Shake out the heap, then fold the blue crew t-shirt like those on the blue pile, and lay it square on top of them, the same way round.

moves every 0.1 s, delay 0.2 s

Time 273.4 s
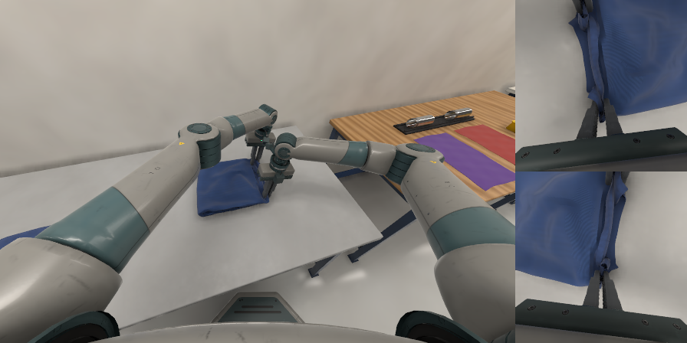C548 R509656355479598495594521526005e602582329 L495657404480598495405479475011e462572337 E500548

hold
R499502499500500499497
R499502499500500499504
L499503498500500500497
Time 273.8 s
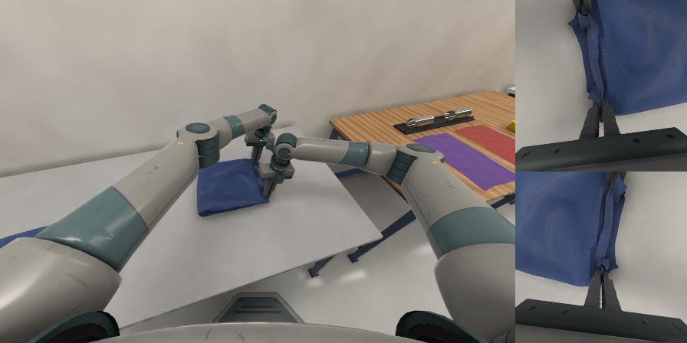C548 R509656355479598495594521526004e602582328 L495657404480598495405480475009e462572337 E500548

L499503498500500500504
hold
hold
hold
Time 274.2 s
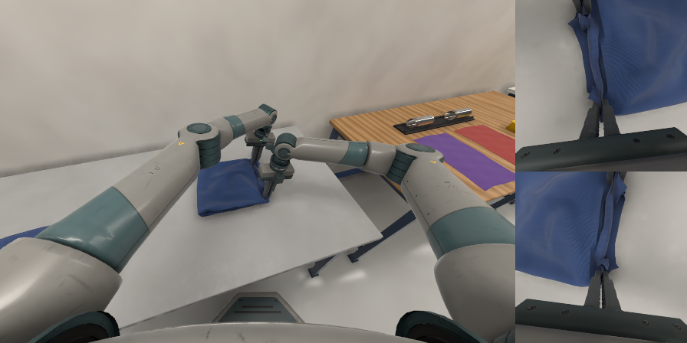C548 R509656355480598495594521526005e602582329 L495657404480598495405479475009e463572337 E500548

R499499499499500502500
R499495500498500504500
R499492500498500506500
R499490500498500507500
R499492500
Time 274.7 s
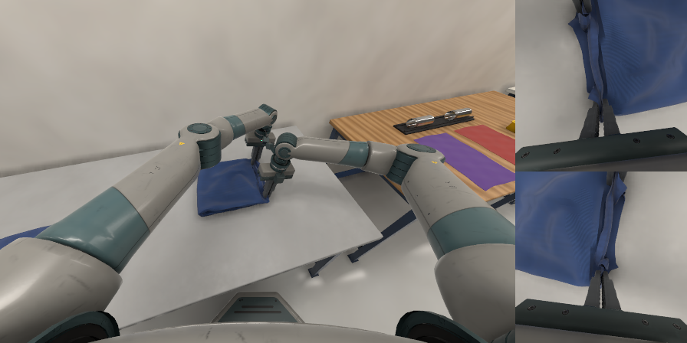C548 R509656355477597494594523526005e603582328 L495657404480598495405479475009e463572337 E500548

hold
hold
hold
hold
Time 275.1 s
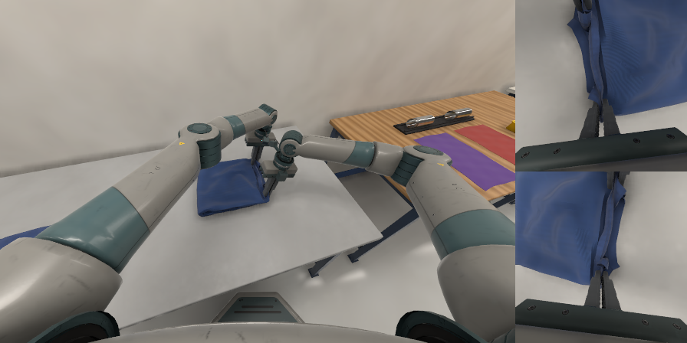C548 R509653355472596492592529525005e605582327 L495657404480598495405479475009e463572337 E500548

hold
hold
R500500500
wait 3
R502497501499500503538
R504494502498500505500
R505493502498500507500
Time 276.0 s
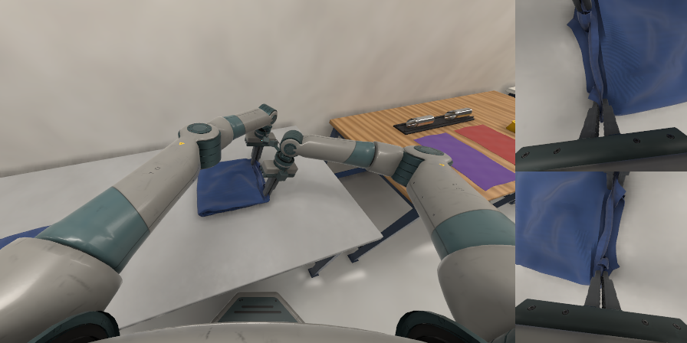C548 R509653355471595492592530525037e606582326 L495657404480598495405479475009e463572337 E500548

R504494502498500507500
R501496501498500506500
hold
hold
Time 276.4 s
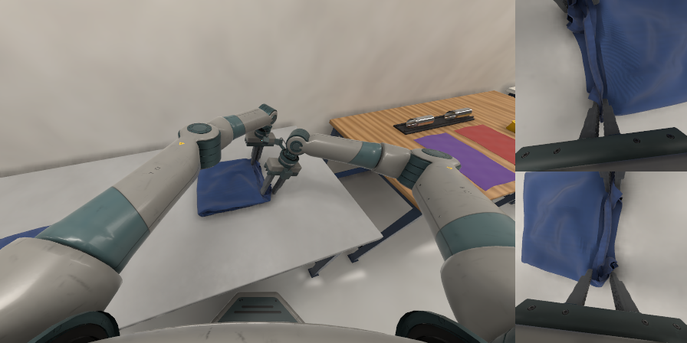C548 R511652356465593490590537524043e610583324 L495657404480598495405479475009e462572337 E500548

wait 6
R499499498
hold
hold
R499500499
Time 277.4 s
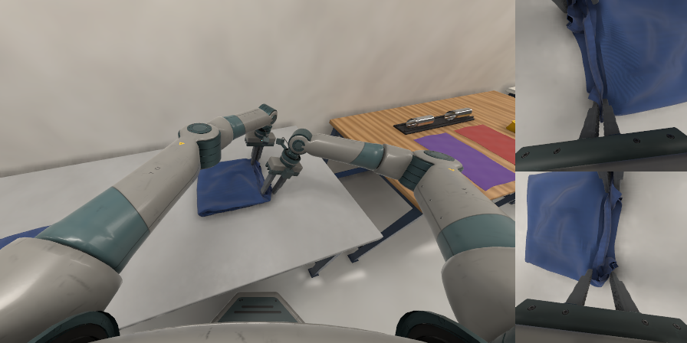C548 R511652356463592489589538524043e610584324 L495657404480598495405479475009e463572337 E500548

hold
R499500500
R501501501
R503502502501500499500
R504505501
R503506501
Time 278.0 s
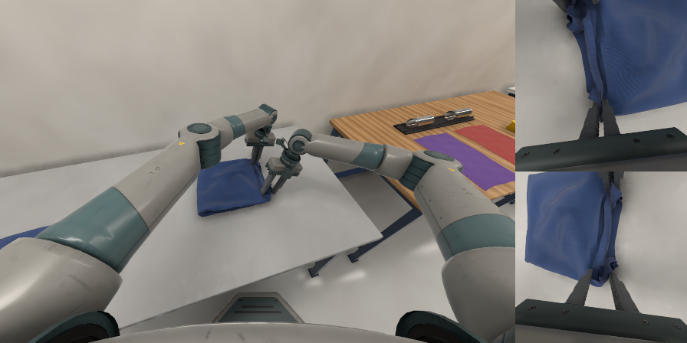C548 R511652356463592489589538524043e610584323 L495657404480598495405479475009e463572337 E500548

R501508500
R500508500
hold
hold
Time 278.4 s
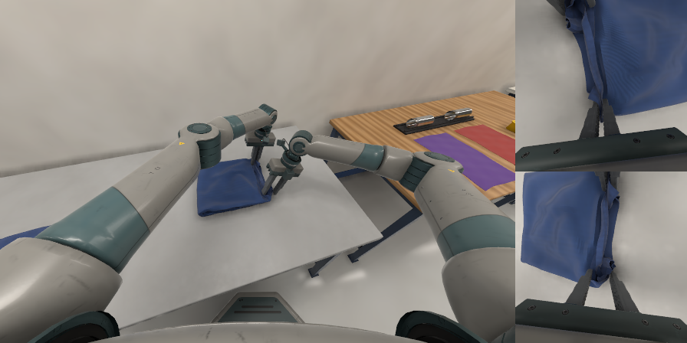C548 R512654356464593490589537525043e611585323 L495657404480598495405479475009e463572337 E500548

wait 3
R499501499
R498502499
R498503499
R497504499
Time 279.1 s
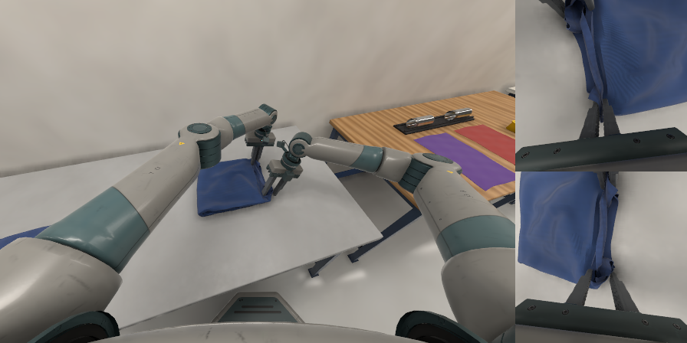C548 R512655357464593490590537525043e610585323 L495657404480598495405479475009e462572337 E500548

R498503499
hold
R498502499
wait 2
R496503498500500501493
R491505497
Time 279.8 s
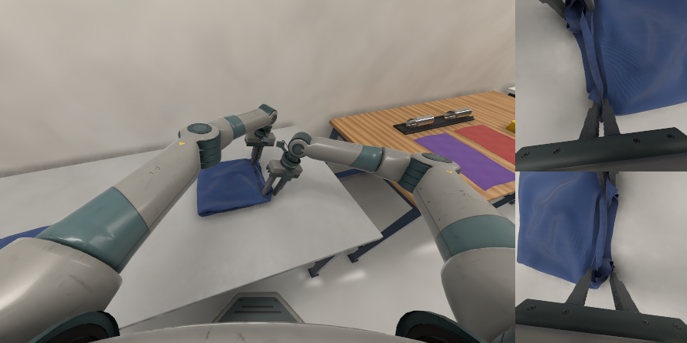C548 R512655357465593490590537525043e610585323 L495657404480598495405479475009e463573337 E500548

R489503497500500501493
R490502497
R494499498500500500493
hold
